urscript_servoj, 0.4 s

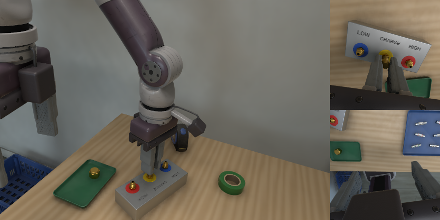R joints -5 24 27 102 0 28 5, 427 -156 224, 0 0 -100, 0 -100 0, 94. L joints -17 76 10 50 0 44 167, 566 32 72, 0 0 -100, -50 -87 1, 14. Torso joints 829. Camera 629 -383 434, -10 88 -47, 98 16 10
servoj([-0.0923, 0.4152, 0.4647, 1.7735, -0.0008, 0.4881, 0.0929]) # right
rq_move(0) # right
servoj([-0.2994, 1.3270, 0.1714, 0.8749, 0.0062, 0.7691, 2.9170]) # left
rq_move(216) # left
set_torso([0.829])

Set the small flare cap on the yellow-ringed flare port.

servoj([-0.2864, 1.2055, 0.2718, 1.0108, 0.0655, 0.5373, 2.8542]) # left
rq_move(254) # left
